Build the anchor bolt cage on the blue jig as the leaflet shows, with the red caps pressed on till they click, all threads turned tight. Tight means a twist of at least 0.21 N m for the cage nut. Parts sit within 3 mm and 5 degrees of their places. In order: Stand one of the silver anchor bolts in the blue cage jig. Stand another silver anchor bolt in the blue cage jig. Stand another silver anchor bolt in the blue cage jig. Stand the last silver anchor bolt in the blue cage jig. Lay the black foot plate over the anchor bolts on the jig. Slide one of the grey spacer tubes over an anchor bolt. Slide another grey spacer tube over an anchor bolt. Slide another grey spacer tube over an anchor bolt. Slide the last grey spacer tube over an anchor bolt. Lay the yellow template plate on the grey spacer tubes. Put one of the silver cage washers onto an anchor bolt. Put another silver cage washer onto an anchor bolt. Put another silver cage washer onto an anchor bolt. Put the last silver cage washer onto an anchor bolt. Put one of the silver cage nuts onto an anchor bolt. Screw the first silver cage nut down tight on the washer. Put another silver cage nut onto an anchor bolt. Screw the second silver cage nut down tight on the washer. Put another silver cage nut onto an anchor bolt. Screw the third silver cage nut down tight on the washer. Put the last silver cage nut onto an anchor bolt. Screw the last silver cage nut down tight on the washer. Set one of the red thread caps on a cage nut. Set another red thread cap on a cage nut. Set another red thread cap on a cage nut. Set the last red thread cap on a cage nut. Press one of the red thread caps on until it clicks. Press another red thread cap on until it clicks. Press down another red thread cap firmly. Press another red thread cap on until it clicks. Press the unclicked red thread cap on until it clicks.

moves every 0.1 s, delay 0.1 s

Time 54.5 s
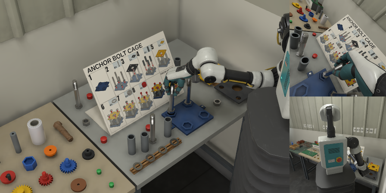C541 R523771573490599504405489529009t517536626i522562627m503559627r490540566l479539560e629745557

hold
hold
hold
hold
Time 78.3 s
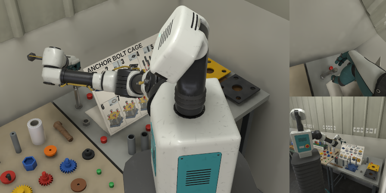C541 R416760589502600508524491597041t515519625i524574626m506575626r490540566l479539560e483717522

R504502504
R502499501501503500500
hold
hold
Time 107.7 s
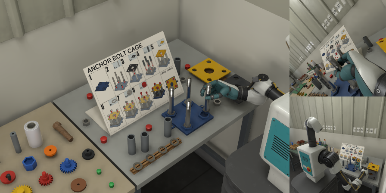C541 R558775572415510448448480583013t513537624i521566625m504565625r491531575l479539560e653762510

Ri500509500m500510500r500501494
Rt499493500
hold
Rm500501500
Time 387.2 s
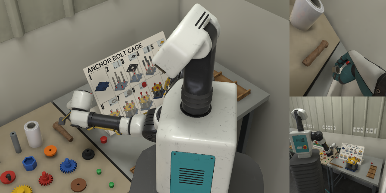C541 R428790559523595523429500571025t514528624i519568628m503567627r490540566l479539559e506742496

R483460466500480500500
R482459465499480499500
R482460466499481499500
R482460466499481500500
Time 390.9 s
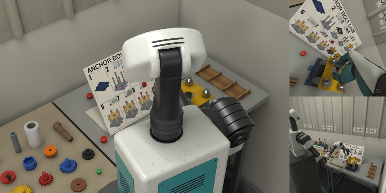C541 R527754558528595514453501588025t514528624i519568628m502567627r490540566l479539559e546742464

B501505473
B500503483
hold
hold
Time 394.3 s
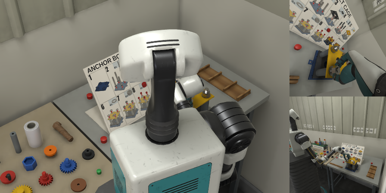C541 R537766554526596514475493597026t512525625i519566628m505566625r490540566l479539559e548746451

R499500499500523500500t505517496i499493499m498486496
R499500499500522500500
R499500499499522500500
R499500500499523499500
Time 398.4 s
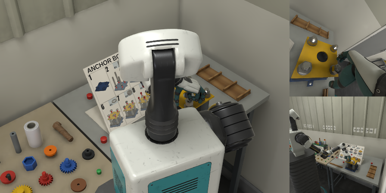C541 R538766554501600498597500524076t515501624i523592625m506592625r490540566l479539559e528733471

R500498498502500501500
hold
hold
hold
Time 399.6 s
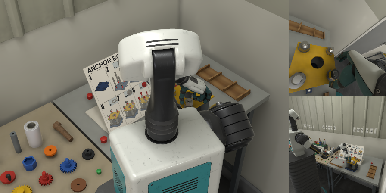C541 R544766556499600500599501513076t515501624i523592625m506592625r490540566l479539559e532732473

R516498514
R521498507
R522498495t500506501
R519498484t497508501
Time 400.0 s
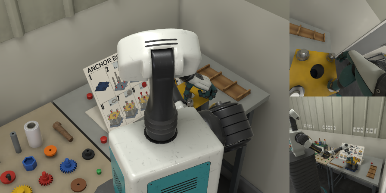C541 R550766560499600500599501513081t519496624i523592625m506592625r490540566l479539559e535730477

R508499476t494509501
R497500473t489506500
R483500479t487499499
R476499489t491494499
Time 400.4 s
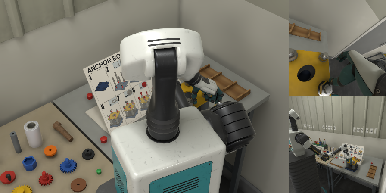C541 R552766552499600501599501512067t514511625i523592625m506592625r490540566l479539559e538736470

R475499503500499499500t495491499
R481499514t499492499
R493500520t503496500
R504499521t506498500
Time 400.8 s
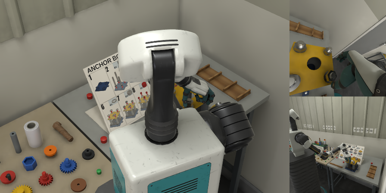C541 R545766554500600501599500513076t509501623i523592625m506592625r490540566l479539559e533734471

R515499514t506500501
R521498506t507503501
R522498494t504506501
R518498484t499508501
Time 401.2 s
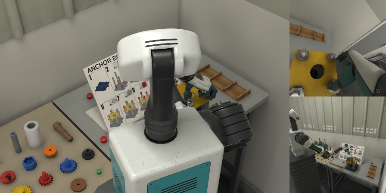C541 R551767560500600501599500513081t521496624i523592625m506592625r490540566l479539559e536731476

R507499476t495508501
R496500473
R484500479t489499500
R476500488t489493499
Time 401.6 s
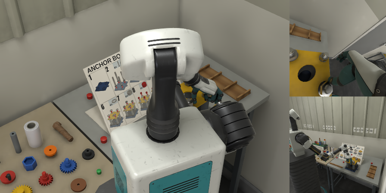C541 R553766553500600501599500512066t520511625i523592625m506592625r490540566l479539559e539735471

R474500502t493490499
R480499513t498489499
R492499521t502491499
R504499521t504496500
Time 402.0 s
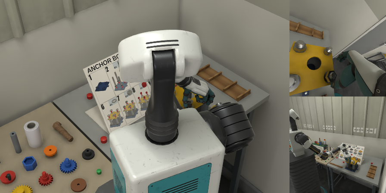C541 R545767555500600500599500513078t509499624i523592625m506592625r490540566l479539559e532732473

R515499515t505500500
R521498505t506504501
R521498493t502505501
R517499483t499507501
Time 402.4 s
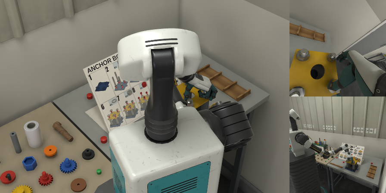C541 R550767560500600501599500513082t519495624i523592625m506592625r490540566l479539559e534730476

R507499476t494508501
R497500473
R484500478t488499500
R476500488t488493499
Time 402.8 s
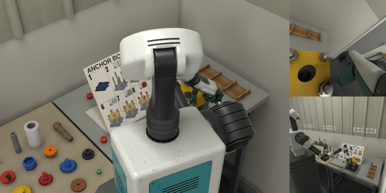C541 R553767553500600501599500512067t519510625i523592625m506592625r490540566l479539559e539735471

R474500502t493491498
R479500512t498490498
R486500511t502492499
R492499505t504497500
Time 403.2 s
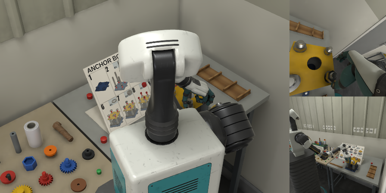C541 R545767554500600501599500513076t509501623i523592625m506592625r490540566l479539559e533734471

Rt505500501
Rt504502501
hold
hold
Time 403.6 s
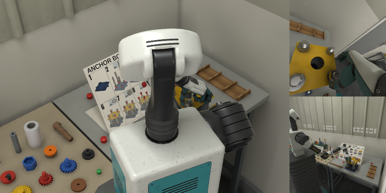C541 R544767555500600501599500513077t514500624i523592625m506592625r490540566l479539559e531733472

hold
R504498507
R511497514
R518497514
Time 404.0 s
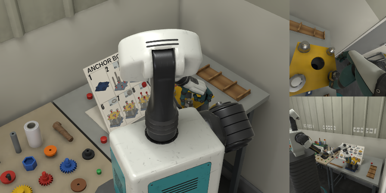C541 R545767557500600501599500514078t514499624i523592625m506592625r490540566l479539559e532731474

R522498506
R522498494t500506501
R519499483t498507501
R509499475t494509501
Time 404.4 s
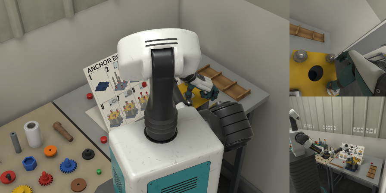C541 R552767558499600501599500513078t526499624i523592625m506592625r490540566l479539559e537732474

R498500473
R484500478t487499500
R476500489t489494499
R474500503t493491498
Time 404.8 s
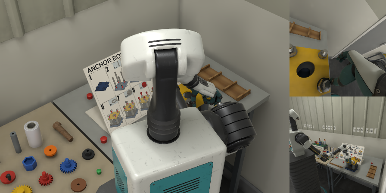C541 R551767551500600501599500513067t514510625i523592625m506592625r490540566l479539559e538736470

R480499514t497491498
R493499520t502495500
R505499520t505498501
R515499514t506500501
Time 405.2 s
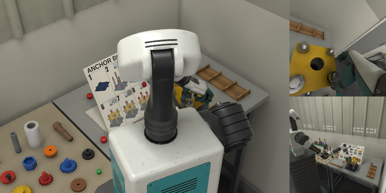C541 R545768558500600500599500514080t510497623i523592625m506592625r490540566l479539559e532731474

R521498505t506504501
R522498494t504507501
R518499484t500509501
R508499476t495509501
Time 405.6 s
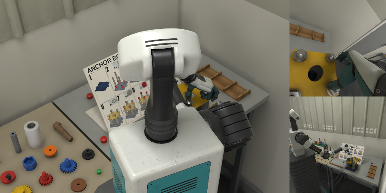C541 R552768559500600501599500513080t524497624i523592625m506592625r490540566l479539559e536731476

R497500473t491506501
R485500478t489499500
R476500488t488494499
R474500502t492490499
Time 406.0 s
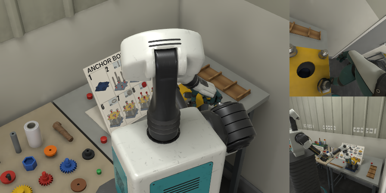C541 R550768551500600501599500513066t513511625i523592625m506592625r490540566l479539559e537736469

R479499513t497489499
R491499520t501491499
R504499521t503496500
R515499515t505499500
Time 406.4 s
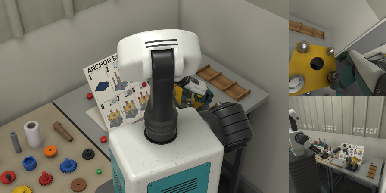C541 R545768558500600500599500514080t510497623i523592625m506592625r490540566l479539559e532731474

R521499505t505502501
R522498493t503505501
R518498483t499507501
R508499476t494509501
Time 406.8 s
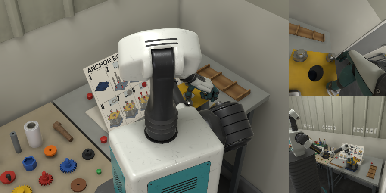C541 R552768559499600501599500513082t523495624i523592625m506592625r490540566l479539559e536731476

R497500473t490507501
R484501477t485501500
R475500487t486494499
R474500501t491491498
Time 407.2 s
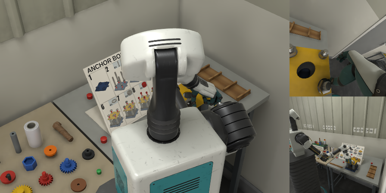C541 R551768551500600501599500512066t514511625i523592625m506592625r490540566l479539559e538736470

R479500512t497490498
R487500511t502494499
R493499505t505498501
R497498499t506500501
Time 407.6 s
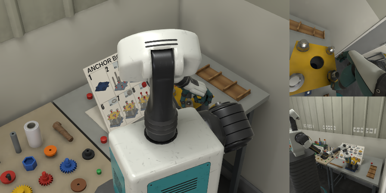C541 R544769555500600500599500513077t510500623i523592625m506592625r490540566l479539559e532733472

R498497497t504501501
hold
hold
hold
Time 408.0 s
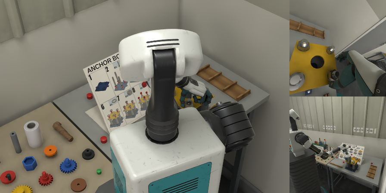C541 R543769554500600501599500513076t515501624i523592625m506592625r490540566l479539559e531733472

R505498508
R511497515
R518497514
R521498506
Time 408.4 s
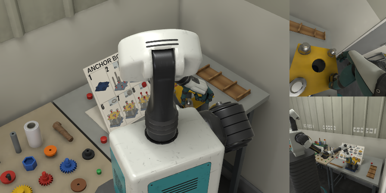C541 R546769559500600500599500514081t515496624i523592625m506592625r490540566l479539559e533731475

R522498494t500506500
R519498484t497509501
R509499476t493509501
R498500473t489506501
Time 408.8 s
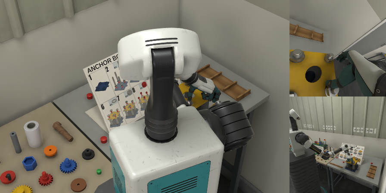C541 R553768557500600501599500512071t526506625i523592625m506592625r490540566l479539559e538734473

R485500477t487499500
R476500488t488493499
R474500503t493491498
R479500512t497491499
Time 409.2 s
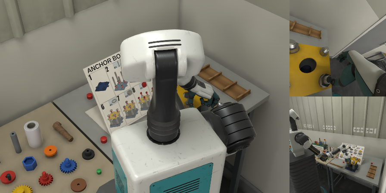C541 R548768551500600501599500513071t510507625i523592625m506592625r490540566l479539559e536736469

R487499511t503496500
R493499504t506498500
Rt505500500
hold
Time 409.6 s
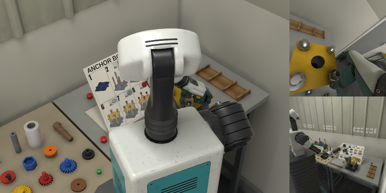C541 R543769555500600500599500513076t514501624i523592625m506592625r490540566l479539559e531733472

hold
hold
hold
R495498499500492500500t501514500i500487500m500488500
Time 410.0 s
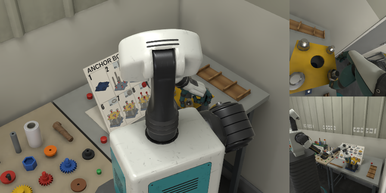C541 R543769554500600501599500513076t514501624i523592625m506592625r490540566l479539559e531733472

R491498498500485500500
R488498497500480500500t500513500i500488500m500488500
R488498498500479500500t500503500i500499500m500499500
R490498498500479500500t501516498i500492499m500493498r500500498l500500498
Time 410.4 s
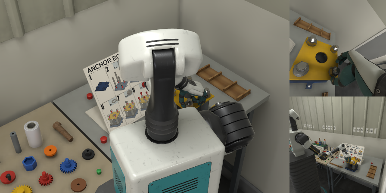C541 R540769554500600500595500532049t515515624i523579625m506579625r490540566l479539559e531736468

R492498498500477500500t500502500i500495500m500495500r500500501l501500500
R496499498500468500500t500501501r500500501l500500501
R498499499500458500500t500505500i500497500m500498500r500500501l500500501
R500498499501452500500t501522495i499490498m500491498r500500497l500500498
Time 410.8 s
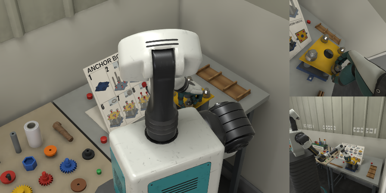C541 R538769554500600500571501570037t515521624i523573625m506574625r490540566l479539560e536742460

R500497499501450500500t500498500i500501500m500500501r500501500l501500500
R500498499501450500500t499492501m500502501r500500501l500500501
R499498499500449500500t499490501i501505501m500503501l500500501
R499499499500449500500t500496500i500502500
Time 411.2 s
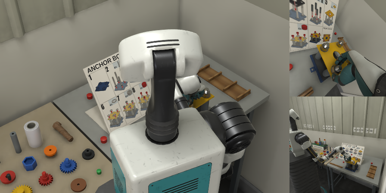C541 R538769554500600500513500599039t515520624i524574625m506574625r490540566l479539560e551744455

R499498499500449500500
R500498499500449500500t500501500i500499500
R500498499500450500500
R500499499500450501500
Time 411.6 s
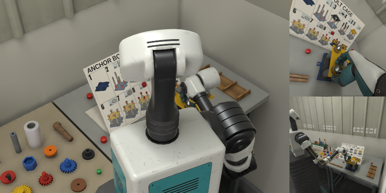C541 R538769554501600501455500589040t515519624i524574625m506574625r490540566l479539560e565741456

R499499499499450501500
R500498500499449500500
R500497500500449500500
R500498500500449500500
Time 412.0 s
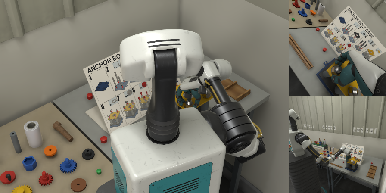C541 R538769554501600500409500542039t515520624i524573625m506574625r490540566l479539560e572733466

R500498499500450500500
R499498499500451500500
R499498499500455500500
R498497498500468500500
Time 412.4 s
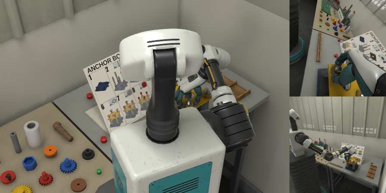C541 R538769554500600501404500472039t515520624i524573625m506574625r490540566l479539560e558720485

R499497497500484500500
R500498497500495499500
hold
hold
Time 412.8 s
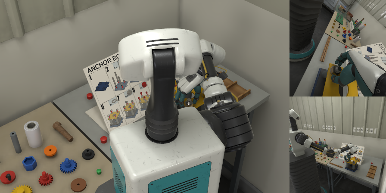C541 R538769554500600501409500458039t515520624i524573625m506574625r490540566l479539560e555716488

R499498499500500500500
R499498499
hold
hold
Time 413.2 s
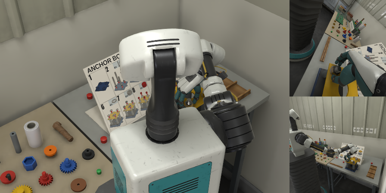C541 R537769554500600500409500458039t515520624i524573625m506574625r490540566l479539560e554716489

hold
hold
R500498497
hold
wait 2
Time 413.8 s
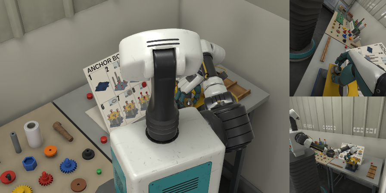C541 R538769554500600500409500458039t515520624i524573625m506574625r490540566l479539560e555717488

R500499498500501500500t500505500i500494500m500494500
R500500499500503500500t500503500i500499500m500498500
R500500499500510500500t501517496i499492498m500492497r500500498l500500498
R499499499500518500500t500504500i500495500m500494500r500501500l501500500
R499499498500532500500t500497501i500497501m500496501r500500501l500500501
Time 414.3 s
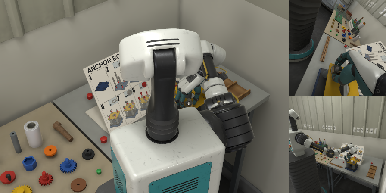C541 R538769554500600500407500463030t515525624i523569625m506570625r490540566l479539559e556718487

R499498497501545500500t501507499i500499500m500498500r500500501l500500501
R500498496501553500500t503526492i499491497m500491495r500500497l500500498
R499498497500556501500t505540483i498484494m499484492
R498498497500556501500t507539482i498483493m499482491r500500497l501501497
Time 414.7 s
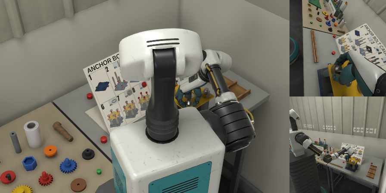C541 R538770554501600501401501514025t513527624i523566625m506567625r490540565l479539559e568728474

R497497498501557501500t508539482i497480493m499479491r500500497l501501497
R497497498501558500500
R498497498501558500500t510537483i497481493m500480491r500500497l500500498
R498497499500560500500t510534485i498483494m500482492r500500497l500500498
